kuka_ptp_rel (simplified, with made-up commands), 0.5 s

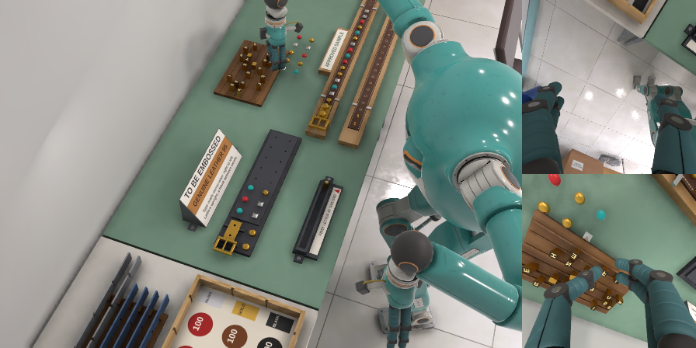R joints 96 102 -69 105 105 -81 -76, 469 -409 91, 1 6 -100, -22 97 6, 18, tips 0 -18 146, 12 16 146, -12 17 147. L joints -22 95 79 109 -72 115 -66, 330 480 234, 0 0 -100, 0 -100 0, 126, tips 0 75 145, 12 -74 147, -12 -74 147. Torso joints 368. Base. Camera 634 978 1394, -5 -60 -80, -100 9 0

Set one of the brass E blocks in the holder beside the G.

R: PTP_REL {A1 0.16, A2 -2.56, A3 -6.25, A4 -25.60, A5 1.74, A6 -0.53, A7 -24.81}
R: GRIP(17.2)
L: PTP_REL {A1 0.05, A2 0.01, A3 0.11, A4 -0.10, A5 0.01, A6 0.11, A7 -0.04}
